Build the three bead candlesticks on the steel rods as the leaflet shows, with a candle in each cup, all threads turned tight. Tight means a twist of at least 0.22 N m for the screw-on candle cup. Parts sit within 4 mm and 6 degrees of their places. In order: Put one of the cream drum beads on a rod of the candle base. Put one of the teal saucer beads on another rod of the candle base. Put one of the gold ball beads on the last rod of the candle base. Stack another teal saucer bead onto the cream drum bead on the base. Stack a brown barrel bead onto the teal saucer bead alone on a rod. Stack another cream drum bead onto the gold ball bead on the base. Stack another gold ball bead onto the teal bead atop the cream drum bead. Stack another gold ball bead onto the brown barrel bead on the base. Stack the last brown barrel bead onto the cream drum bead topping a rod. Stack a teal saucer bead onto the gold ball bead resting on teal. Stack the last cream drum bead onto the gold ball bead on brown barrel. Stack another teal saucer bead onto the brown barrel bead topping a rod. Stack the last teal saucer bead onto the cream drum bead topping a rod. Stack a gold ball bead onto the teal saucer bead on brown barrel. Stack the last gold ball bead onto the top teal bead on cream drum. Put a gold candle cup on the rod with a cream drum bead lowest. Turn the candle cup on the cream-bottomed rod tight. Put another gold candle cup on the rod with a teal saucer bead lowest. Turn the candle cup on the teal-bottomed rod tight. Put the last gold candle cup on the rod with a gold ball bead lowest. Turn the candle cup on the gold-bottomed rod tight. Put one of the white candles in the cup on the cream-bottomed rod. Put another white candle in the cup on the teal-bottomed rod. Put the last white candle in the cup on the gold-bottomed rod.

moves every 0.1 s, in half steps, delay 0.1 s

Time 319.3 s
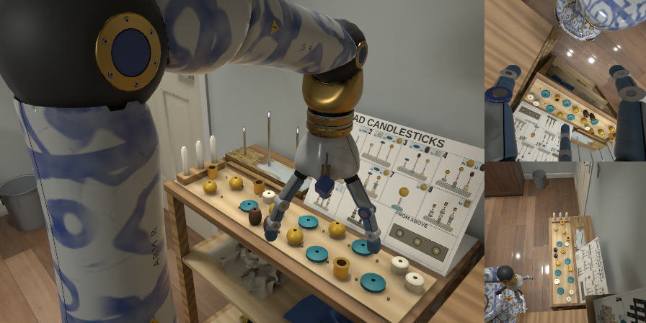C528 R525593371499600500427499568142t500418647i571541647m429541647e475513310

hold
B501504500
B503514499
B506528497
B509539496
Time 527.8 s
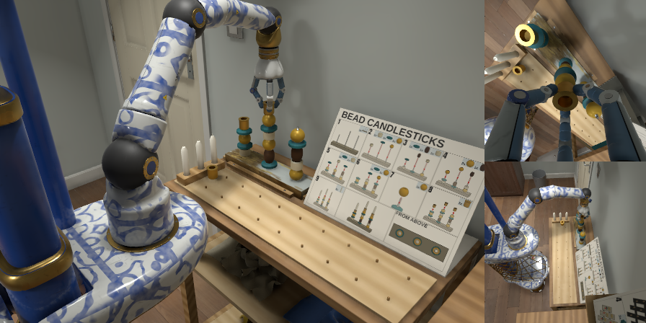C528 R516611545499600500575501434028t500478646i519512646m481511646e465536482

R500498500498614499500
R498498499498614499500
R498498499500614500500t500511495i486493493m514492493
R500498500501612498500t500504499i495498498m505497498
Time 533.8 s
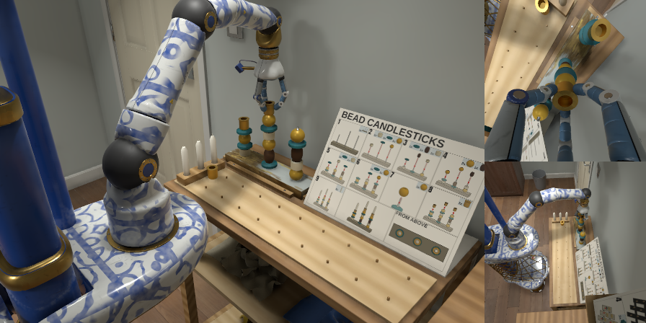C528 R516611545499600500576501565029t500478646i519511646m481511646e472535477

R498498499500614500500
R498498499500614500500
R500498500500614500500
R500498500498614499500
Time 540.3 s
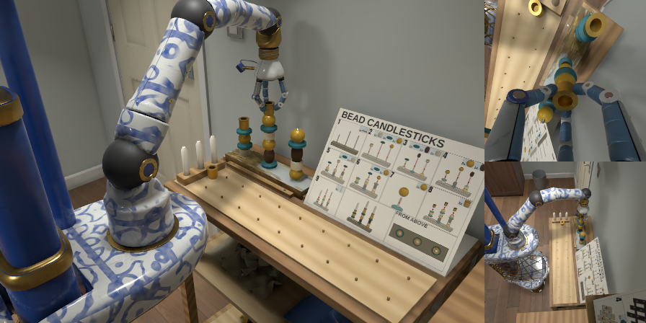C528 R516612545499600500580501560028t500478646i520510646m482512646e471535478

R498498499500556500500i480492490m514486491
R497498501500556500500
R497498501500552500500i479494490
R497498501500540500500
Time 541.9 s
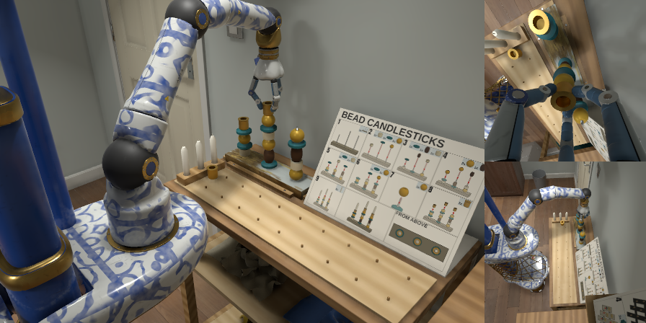C528 R516612545499600500597501478028t500476646i516511645m483515646e468536481

Ri484496493m509477490
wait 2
Rt501515493i486495493
R498498499t501513495i488495495m509481492
Rt500506498i495498498m505493497
R498496499t500499500i500501500m499500500
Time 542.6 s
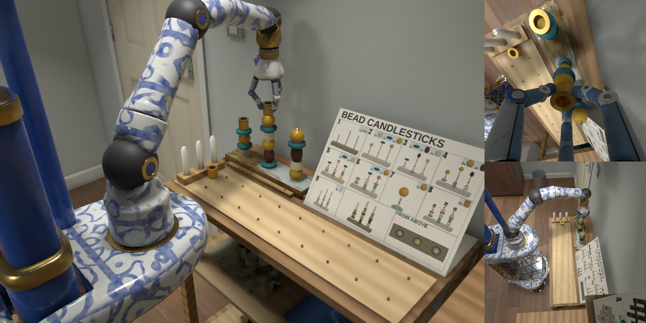C528 R516612545499600500598501482028t500475646i516511645m483514646e468536481

Ri501501500m499500500
R498494499t500498500m498500500
R498478499t500498500i501501500m498500500
R498458499t500499500i499500499m499499500
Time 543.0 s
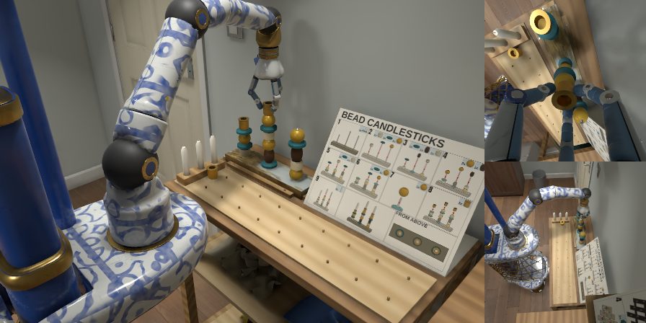C528 R516611545499600500598501482033t500474646i519513646m481516646e468536481

R486454498500498500500t500494500i505503499m493502500
R469460495502496501500t500496500i507503500m493501500
R449478492502492501500t500496500
R433498489502490501500i505501501
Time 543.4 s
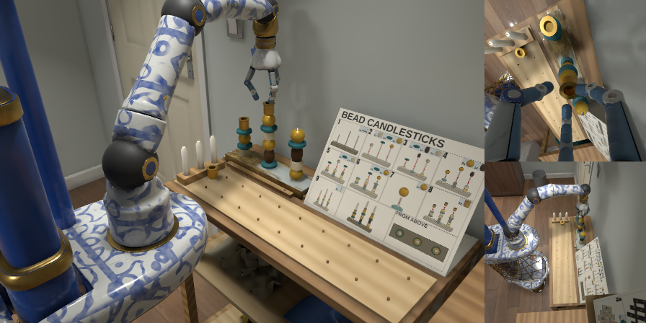C528 R511602544499600501599501484044t500469647i524516646m475517646e464531477

R419526489504488502500m498500500
R416548487503484503500
R418566486503482503500m499499500
R424576489504480502500
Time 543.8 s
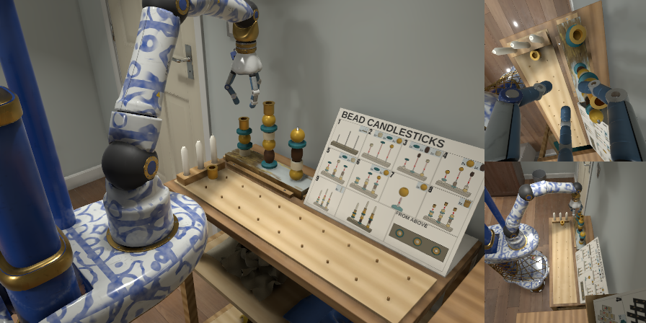C528 R495609542498600503600502494047t500468647i527516646m473517646e456525471

R431584488505482503500
R437588488505482503500
R443592489505482503500
R447594491505480503500
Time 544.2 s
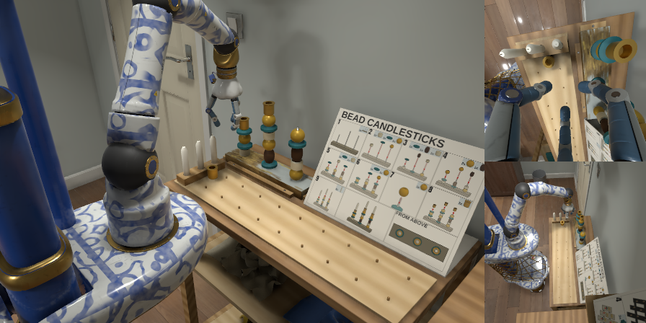C528 R482625539496600505600503505048t500468647i527516646m472516646e454524470

R451594491505482503500
R460592492504486502500
R470576493504490502500
R482556496504494502500
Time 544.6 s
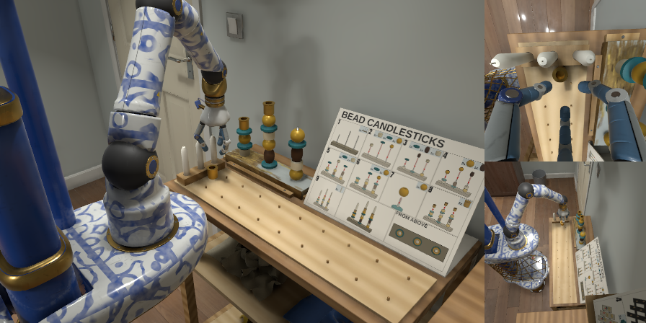C528 R472644537494600507598504518048t500468647i527516646m472516646e455528476

R492530498503496499500
hold
hold
hold
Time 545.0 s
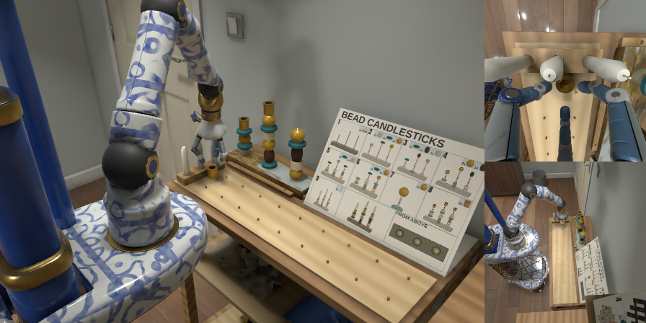C528 R469652537494599509598504521048t500468647i527516646m472516646e456530479

hold
hold
R500516500
R500534500
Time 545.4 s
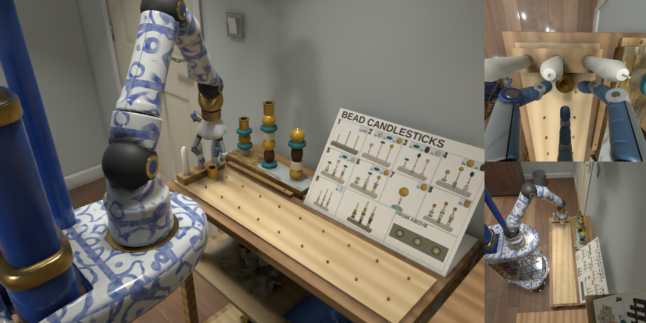C528 R469653537494599509598504521048t500468647i527516646m472516646e456530479

R500542500
R500536500
R499530497
R501524498
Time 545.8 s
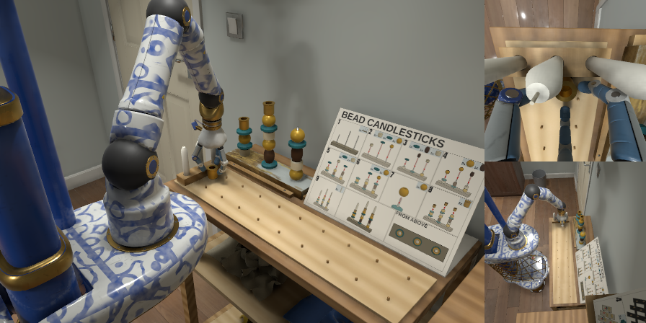C528 R469660537494599509598504521048t500468647i527516646m472516646e457534483

R500514500
hold
hold
Rt500503500i498499500m502499500
Rt500505500i496498500m504498500
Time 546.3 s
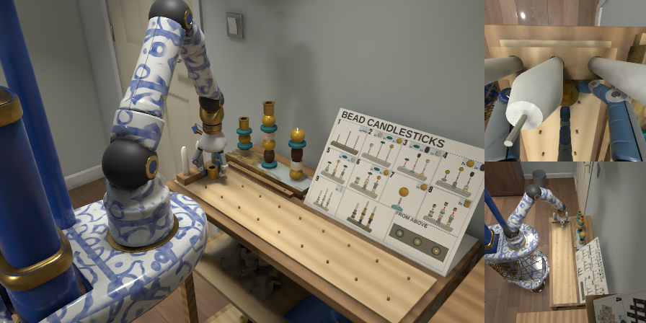C528 R469663537494599509598504521048t500468647i527516646m472516646e458535485

Rt500505500m504498500
Rt500505500i496497500m504498500
Rt500505500i496497500m504498500
Rt500505500i499499500m504498500
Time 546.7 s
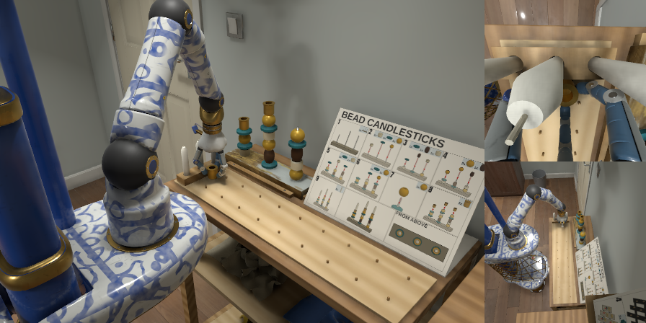C528 R469663537494599509598504521038t500474647i524514647m477513646e458535485

Rt500499500i501500500m504498500
Rm504498500
Rt500499499m504498500
Rm504498500
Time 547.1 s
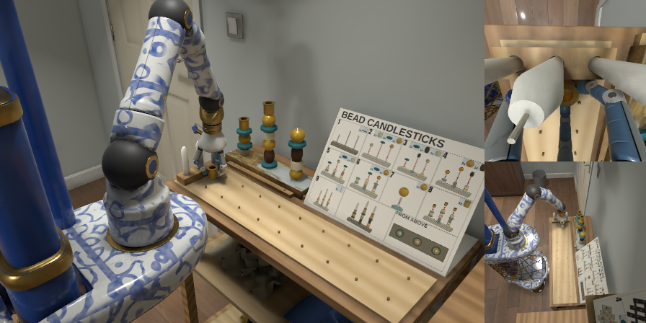C528 R469663537494599509598504521035t500473647i524514647m481511647e458535485

Rm504497500
Rm504497500
Rm504497500
Rt500502500i496498499m503498499
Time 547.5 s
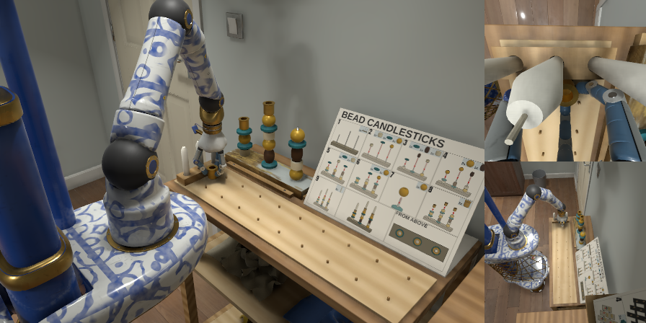C528 R469663537494599509598504521032t500474646i524514647m485509647e458535485

Rt500505498i493496497m506497496
Rt500505499i494496498m504498497
R500496500t500505498i494496498m505497497
R500478500t500506498i493496497m506496497
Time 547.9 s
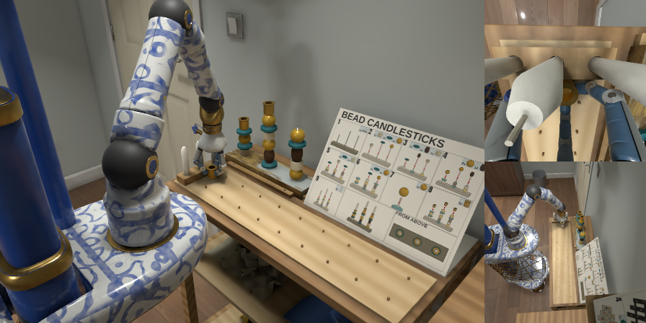C528 R469663537494599509598504521030t500474646i523513646m486508646e458535485

R503458499
R514444493500492500500
R526438486500484500500i493495498
R542432480500474500500t500507497i492494497m507495496
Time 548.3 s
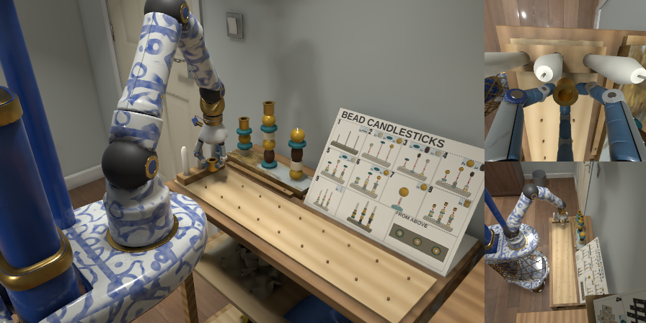C528 R472652536494599509596504527029t500475646i522513646m486508646e458530478

R555428477498466499500t500508497m508495495
R562430476496462498500i491493496m509494495
R559438477498460499500
R558444480498460499500i490494496
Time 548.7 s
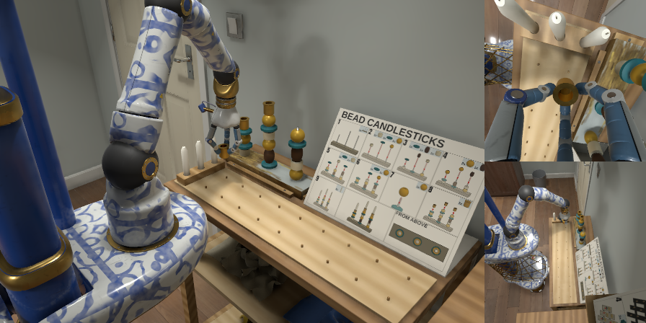C528 R482640532493600507588503547028t500475646i522513646m486508645e460526471

R559446483498462499500
R558450485497462501500
R560452484497462501500
R562454485498462499500i491493496m508495496
